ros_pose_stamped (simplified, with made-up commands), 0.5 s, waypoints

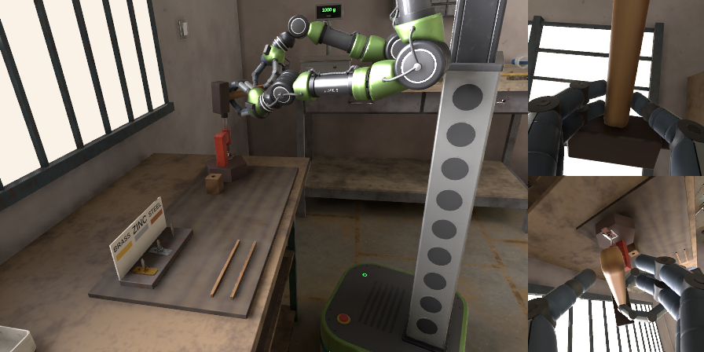R 512 18 1064, 7 63 -77, -98 20 8, 40, tips 0 -29 145, 12 28 147, -12 27 146. L 536 161 1063, 96 -25 12, 12 0 -99, 20, tips 0 21 145, 12 -15 145, -12 -16 145. Base. Camera -143 1094 1300, 48 -77 -42, -86 -51 -6
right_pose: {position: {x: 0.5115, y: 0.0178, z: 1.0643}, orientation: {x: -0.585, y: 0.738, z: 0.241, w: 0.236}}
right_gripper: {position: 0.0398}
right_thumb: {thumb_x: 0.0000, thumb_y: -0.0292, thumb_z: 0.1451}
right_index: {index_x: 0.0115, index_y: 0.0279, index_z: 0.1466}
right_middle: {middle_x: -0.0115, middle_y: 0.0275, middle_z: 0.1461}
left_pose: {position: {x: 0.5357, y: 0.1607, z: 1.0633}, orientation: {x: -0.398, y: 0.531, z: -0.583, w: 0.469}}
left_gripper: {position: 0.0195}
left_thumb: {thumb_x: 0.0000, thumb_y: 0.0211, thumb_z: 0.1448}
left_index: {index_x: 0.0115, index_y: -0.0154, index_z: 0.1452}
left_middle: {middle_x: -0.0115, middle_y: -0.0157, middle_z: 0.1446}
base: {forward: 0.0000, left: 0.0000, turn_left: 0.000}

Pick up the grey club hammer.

right_pose: {position: {x: 0.5110, y: 0.0176, z: 1.0647}, orientation: {x: -0.585, y: 0.738, z: 0.241, w: 0.236}}
right_gripper: {position: 0.0130}
right_thumb: {thumb_x: 0.0000, thumb_y: -0.0164, thumb_z: 0.1451}
right_index: {index_x: 0.0115, index_y: 0.0144, index_z: 0.1466}
right_middle: {middle_x: -0.0115, middle_y: 0.0150, middle_z: 0.1461}
left_pose: {position: {x: 0.5355, y: 0.1604, z: 1.0652}, orientation: {x: -0.398, y: 0.531, z: -0.584, w: 0.469}}
left_gripper: {position: 0.0050}
left_thumb: {thumb_x: 0.0000, thumb_y: -0.0111, thumb_z: 0.1288}
left_index: {index_x: 0.0115, index_y: 0.0063, index_z: 0.1350}
left_middle: {middle_x: -0.0115, middle_y: 0.0041, middle_z: 0.1354}
base: {forward: 0.0000, left: 0.0001, turn_left: 0.000}
